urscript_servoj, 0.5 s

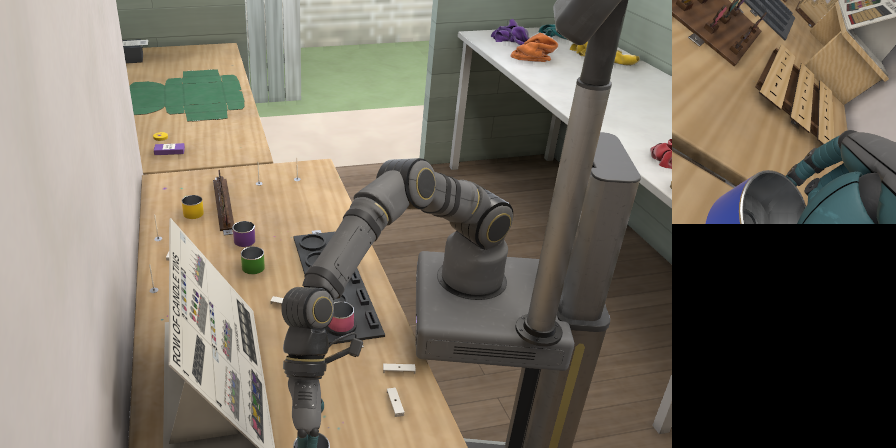R joints -39 50 27 66 5 38 -44, 343 524 127, 0 0 -100, -4 100 0, 33, tips 12 8 105, 13 71 105, 5 37 53. Torso joints 588. Base. Camera 240 1217 971, 8 -84 -53, -99 -10 1
servoj([-0.6730, 0.8671, 0.4745, 1.1479, 0.0792, 0.6679, -0.7630])
rq_move(150)
set_thumb([0.012, 0.008, 0.105])
set_index([0.013, 0.071, 0.105])
set_middle([0.005, 0.037, 0.053])
set_torso([0.588])
set_base([0.000, 0.000, 0.0000])

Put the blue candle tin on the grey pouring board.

servoj([-0.1803, 0.5013, 0.6704, 1.7650, 0.2821, 0.5136, -1.0035])
rq_move(196)
set_thumb([0.013, 0.019, 0.104])
set_index([0.014, 0.060, 0.105])
set_base([0.000, 0.000, 0.0001])
